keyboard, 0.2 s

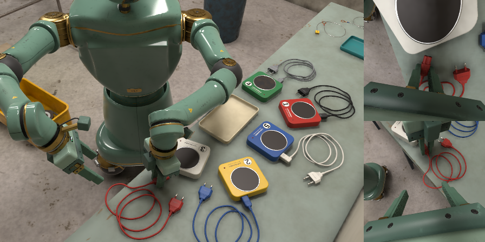R -201 702 485, 51 86 6, 36 -14 -92, 80. L -45 785 503, -12 99 -7, 51 0 -86, 18. Camera 798, 2 74 68, 100 -3 0

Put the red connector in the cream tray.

L> x18
